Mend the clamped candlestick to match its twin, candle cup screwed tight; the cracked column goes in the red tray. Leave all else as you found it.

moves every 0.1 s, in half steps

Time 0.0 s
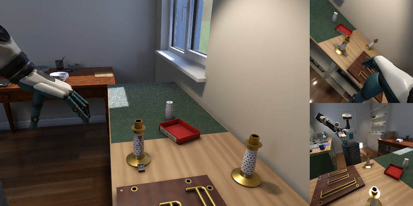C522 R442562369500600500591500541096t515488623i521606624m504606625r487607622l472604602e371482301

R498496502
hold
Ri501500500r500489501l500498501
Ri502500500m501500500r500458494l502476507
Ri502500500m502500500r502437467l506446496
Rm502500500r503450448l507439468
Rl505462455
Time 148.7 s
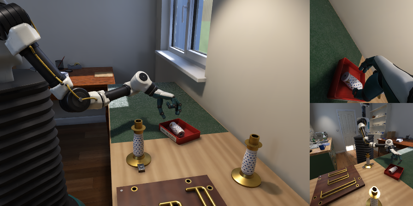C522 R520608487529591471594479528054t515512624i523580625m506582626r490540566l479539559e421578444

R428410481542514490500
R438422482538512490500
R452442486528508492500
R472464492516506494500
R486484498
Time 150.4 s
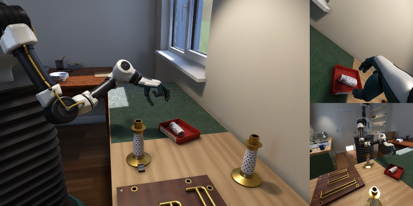C522 R507592484535594494593466511054t515512624i523580625m506582626r490540566l479539559e416581428

hold
hold
hold
hold
hold
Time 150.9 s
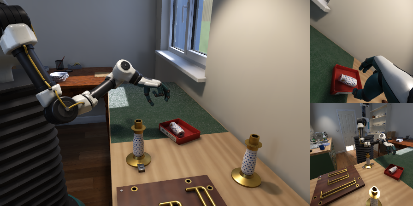C522 R507592484535594494593466511054t515512624i523580625m506582626r490540566l479539559e416581428

done
